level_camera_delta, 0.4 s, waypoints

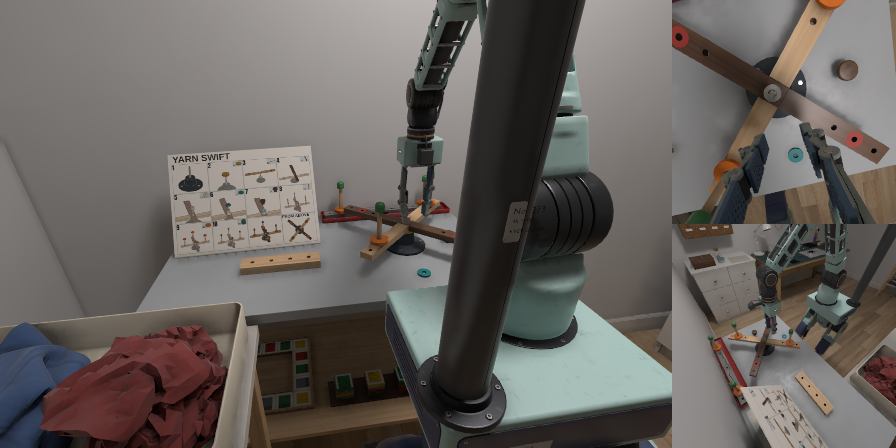R 196 345 793, 0 100 0, 99 0 13, 45. Base. Camera 487, -1 44 90, 100 3 0

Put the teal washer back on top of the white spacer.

R514581404500500500503 B500500500
